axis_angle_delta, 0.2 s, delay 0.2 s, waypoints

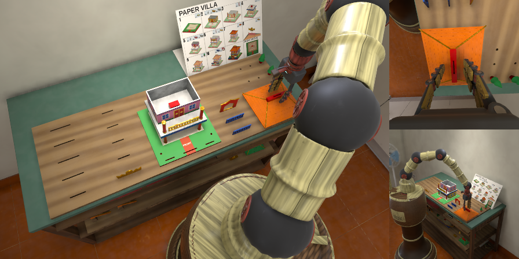R 238 -594 96, 0 0 -100, 91 -42 0, 53. Base. Camera 120 173 984, 27 -39 -88, -76 -65 6

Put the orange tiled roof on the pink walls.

position: 0.0 0.1 -0.7; rotation: 0.88 -0.45 0.16 0.2; gripper: 7.5
base: 0.1 0.1 0.0
